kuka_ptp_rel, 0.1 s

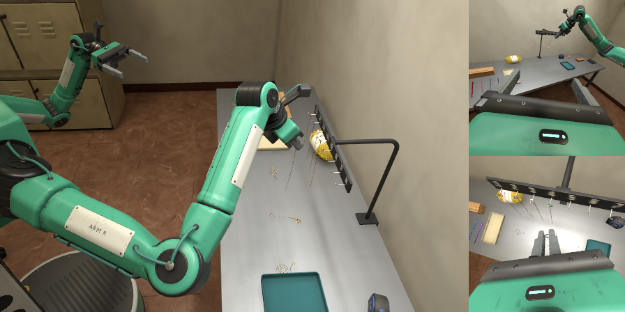R joints 67 75 -38 97 -116 91 34, 611 -600 322, 55 -23 -80, -37 -93 1, 9. L joints 47 20 -22 119 -98 68 -13, 542 8 356, 22 -96 -17, -97 -22 -1, 110. Torso joints 578. Camera 12 -923 865, 56 50 -66, 67 -74 0

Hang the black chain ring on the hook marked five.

R: PTP_REL {A1 0.04, A2 0.50, A3 0.03, A4 0.57, A5 -2.55, A6 -0.23, A7 2.61}
R: GRIP(8.7)
